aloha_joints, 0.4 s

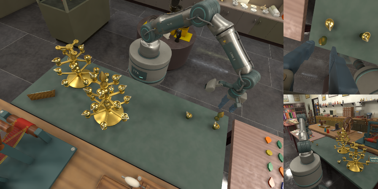R joints -73 44 77 0 59 -118, 218 626 135, -1 -1 -100, 19 -98 1, 47. Torso joints 158. Base. Camera 921 423 878, -53 -25 -81, -54 84 9
[-1.278, 0.773, 1.345, 0.005, 1.031, -2.055, 0.52, 0.158, 0.000, 0.000, 0.000]

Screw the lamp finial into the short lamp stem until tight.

[-1.289, 0.828, 1.290, 0.011, 1.025, -2.063, 0.52, 0.158, 0.000, 0.000, 0.000]
